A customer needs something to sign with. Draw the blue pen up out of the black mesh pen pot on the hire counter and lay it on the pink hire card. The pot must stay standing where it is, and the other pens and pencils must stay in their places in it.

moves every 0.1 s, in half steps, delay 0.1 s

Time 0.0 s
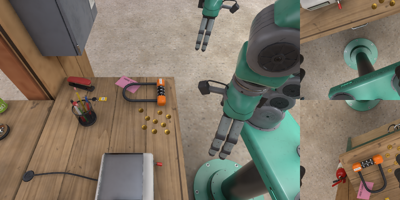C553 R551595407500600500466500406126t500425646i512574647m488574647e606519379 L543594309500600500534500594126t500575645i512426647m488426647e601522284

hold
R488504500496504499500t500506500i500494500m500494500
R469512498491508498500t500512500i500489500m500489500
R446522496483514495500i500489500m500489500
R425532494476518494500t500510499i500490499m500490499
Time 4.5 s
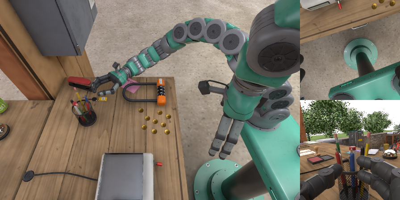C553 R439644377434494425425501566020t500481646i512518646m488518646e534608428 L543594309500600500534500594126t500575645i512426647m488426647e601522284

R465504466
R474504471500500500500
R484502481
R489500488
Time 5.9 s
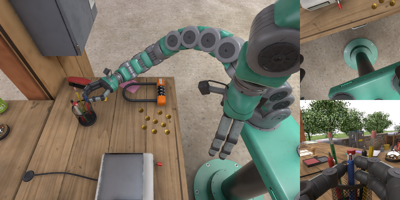C553 R433644370434494425425500566009t500487646i512513647m488513647e528610421 L543594309500600500534500594126t500575645i512426647m488426647e601522284

Rt500503498i500498499m500498499
Rt500506497i500496498m500496498
Rt500510495i500494497m500494497
Rt500509496
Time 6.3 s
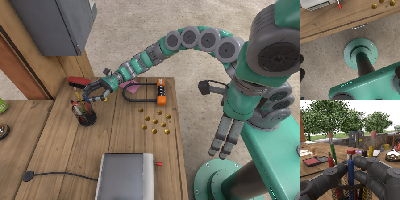C553 R433644370434494425425500566008t500488645i512512647m488512647e528610421 L543594309500600500534500594126t500575645i512426647m488426647e601522284

Ri500493497
Rm500493497
hold
hold
R500488502
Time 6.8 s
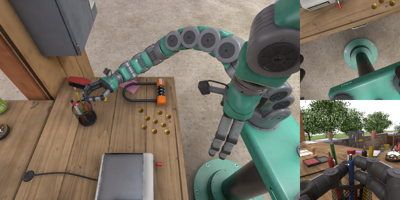C553 R433644370434494425425500566007t500488645i512512646m488512647e528610421 L543594309500600500534500594126t500575645i512426647m488426647e601522284

R501470504
R503446505
R505426507
R506410509
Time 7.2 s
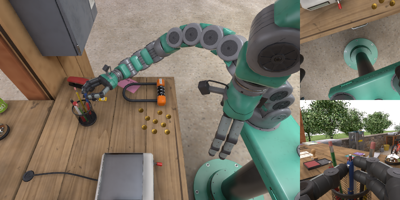C553 R433636371434494425425500566006t500489644i512512646m488511646e531602422 L543594309500600500534500594126t500575645i512426647m488426647e600522284

R510410508500500498500
R518426511504502489500
R529442515509506482500
R536466519513510475500
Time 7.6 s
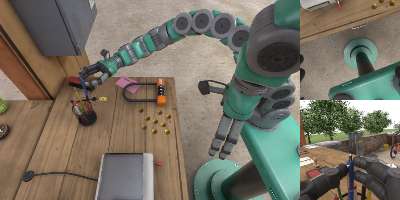C553 R436619373433499426426503567006t500489644i512512646m488511646e539586424 L543594309500600500534500594126t500575645i512426647m488426647e600522284

R541480520516512470500
R543492522516512466500e549404482
R545490524516512466500
R548498527518512466500
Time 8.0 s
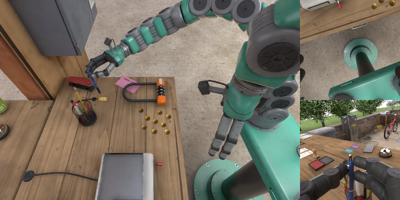C553 R445615378429522433434511574006t500489644i512512646m488511646e551567421 L543594309500600500534500594126t500575645i512426647m488426647e600522284

R550500527516510468500
R547504533516512468500
R544508536518512466500
R542512537518512466500t500506498
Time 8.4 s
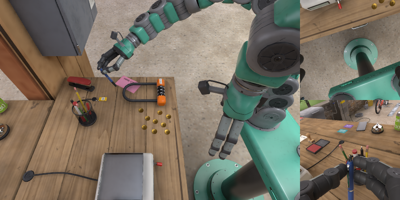C553 R455617385431546444444516581006t500489644i512512646m488511646e558552412 L543594309500600500534500594126t500575645i512426647m488426647e600522284

R538520537516512468500
R532526537516510468500
R524530538516510466500
R516534540516512466500
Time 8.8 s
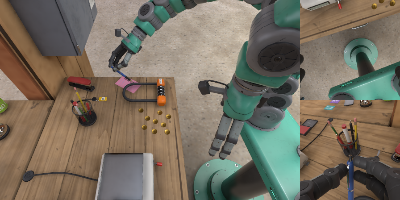C553 R463621393440567456455518588006t500489645i512512646m488511646e557547403 L543594309500600500534500594126t500575645i512426647m488426647e601522284

R510540539516512466500
R500544539516512468500
R494550540516512468500
R485548538516512468500
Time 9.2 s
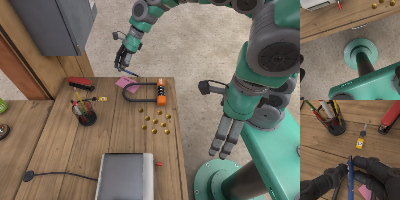C553 R465631402456585470468517593006t500489645i512512646m488511646e548551398 L543594309500600500534500594126t500575645i512426647m488426647e601522284

R479554537516512468500
R476556533515512471500
R475550529513510475500
R474548525513510475500
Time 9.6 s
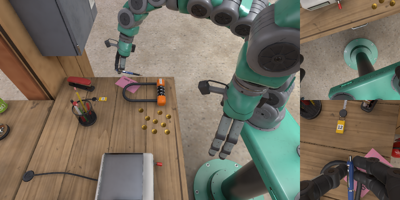C553 R461643410475595483479512597006t500489645i512512646m488511646e535563402 L543594309500600500534500594126t500575645i512426647m488426647e601522284

R474544524512510477500
R474542522510508480500e441562530
R476544521510508480500e437560521
R477548519510508480500e435568513
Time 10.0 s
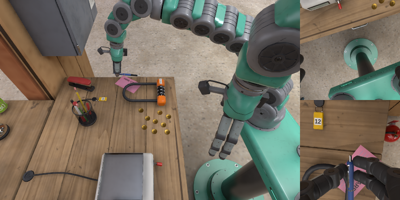C553 R456652415491599493487506599006t500489645i512512646m488511646e522576409 L543594309500600500534500594126t500575645i512426647m488426647e601522284

R480548520511508482500e438574508
R483542518509506486500e449560500
R488536513506504491500e464540491
R495522507503502495500e480520492
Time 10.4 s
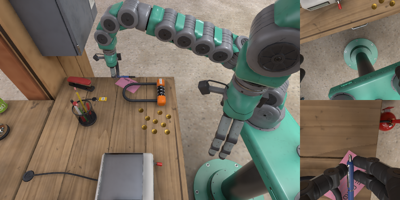C553 R452661419503600500493501600006t500489645i512512646m488511646e511589410 L543594309500600500534500594126t500575645i512426647m488426647e601522284

Re493506495
hold
R500498500500500500500
R500500500m500493497
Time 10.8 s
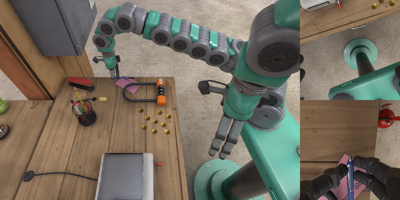C553 R452663420504600500494500600006t500489645i512512646m488511646e511590409 L543594309500600500534500594126t500575645i512426647m488426647e601522284

R500508498
R500516498500500502500
R500522500501500504500
R500524500499500506500
